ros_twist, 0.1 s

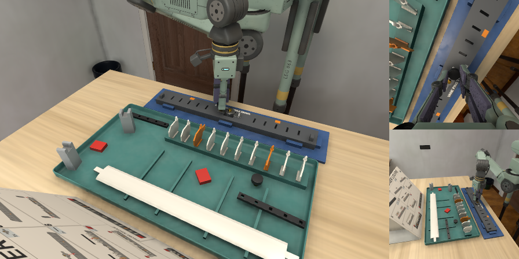R 498 56 66, 0 0 -100, -84 -54 0, 24. Base. Camera 1009 312 468, -61 -42 -67, -55 83 -2

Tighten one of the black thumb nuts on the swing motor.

twist: {linear: {x: 0.000, y: 0.000, z: 0.000}, angular: {x: 0.00, y: 0.00, z: -1.18}}
gripper: {position: 0.018}
cmd_vel: {linear: {x: 0.000, y: 0.000}, angular: {z: 0.00}}
